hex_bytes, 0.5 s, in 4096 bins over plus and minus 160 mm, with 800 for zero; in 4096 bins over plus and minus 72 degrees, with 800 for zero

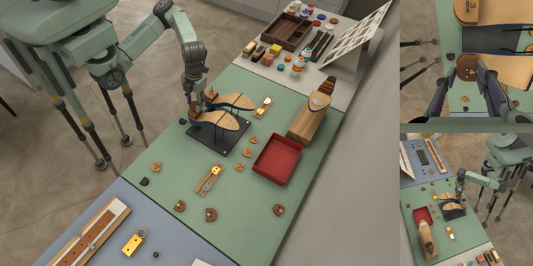R -23 759 690, 0 100 0, 81 0 -58, 43. Base. Camera 1732, 0 82 58, 100 0 0

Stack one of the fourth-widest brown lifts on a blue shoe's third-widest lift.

80780191E7FF8057F7B50800800800
